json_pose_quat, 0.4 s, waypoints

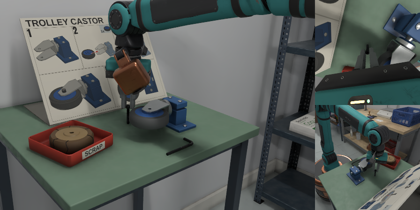R 641 348 910, -1 0 -100, -41 -91 0, 12. Camera -197 516 1216, 90 -27 -34, -27 -96 4
{"arm": {"position": [0.641, 0.348, 0.910], "rotation": [0.000, -0.978, 0.208, 0.003], "gripper": 0.012}}

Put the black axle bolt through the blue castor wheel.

{"arm": {"position": [0.641, 0.348, 0.935], "gripper": 0.000}}
